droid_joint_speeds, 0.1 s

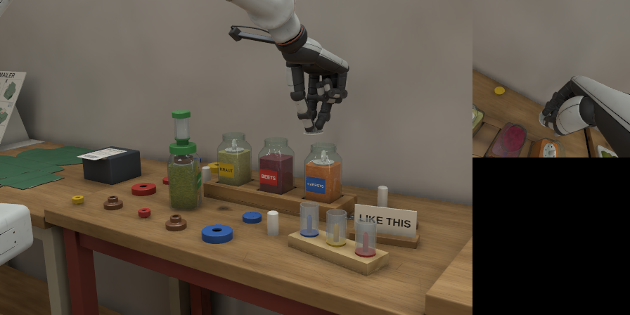R joints 50 33 81 21 34 -52, 604 -529 182, 7 -5 -100, 88 -46 9, 0, tips 21 55 177, 34 74 178, 9 76 178, -14 58 88, -30 57 80. Torso joints 517. Base. Camera -568 -695 393, 93 27 -24, 27 -96 -3

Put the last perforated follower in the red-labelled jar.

[0.08, -0.14, 0.07, 0.26, 0.54, -1.07, 1.00, 0.000, 0.000, 0.000, 0.000, 0.000, 0.000, 0.000, 0.000, 0.000, 0.000, 0.000, 0.000, 0.000, 0.000, 0.000, 0.000, 0.000, 0.000, 0.00]
